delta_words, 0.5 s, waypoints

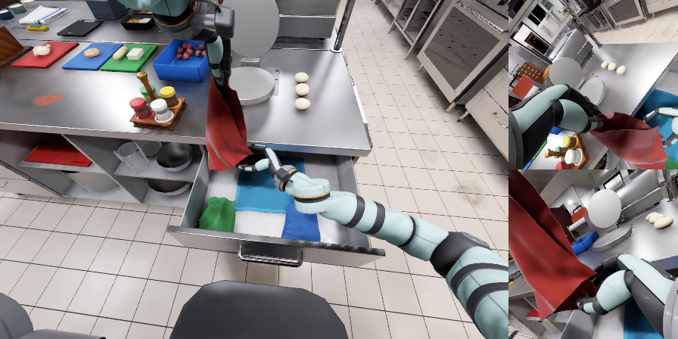R -38 408 319, -96 24 16, 16 0 99, 34, tips 13 16 104, 18 63 105, 4 63 105. L -63 198 339, 0 100 1, -28 1 -96, 0, tips 12 -35 105, 18 -45 105, 4 -43 105. Base. Head 6 46. Camera 1324, -1 82 57, 100 2 0

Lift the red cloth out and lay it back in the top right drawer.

R down 1 close 16t500507500i500490500m500490500 L up 1t502482492i499510496m500506497 B500500500 E505498
